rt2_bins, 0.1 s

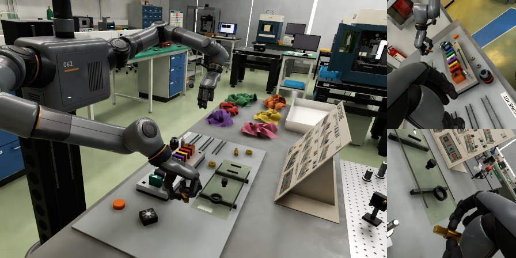R 629 -149 67, 17 -15 -97, 84 54 6, 3, tips 17 32 107, 25 58 109, 6 45 64, -14 43 57. L 467 319 188, 0 0 -100, -17 99 0, 31, tips 17 -24 123, 26 -71 124, 6 -72 124, -13 -40 67. Base. Camera 888 -691 545, -38 83 -40, 89 44 7

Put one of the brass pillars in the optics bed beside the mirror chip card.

0 125 132 132 123 125 140 254 128 128 128 128 128 128 128 128 128 128 128 128 128 128 128 128 128 128 192 128 122 127 128 130 127 128 131 127 128 127 127 128 128 128
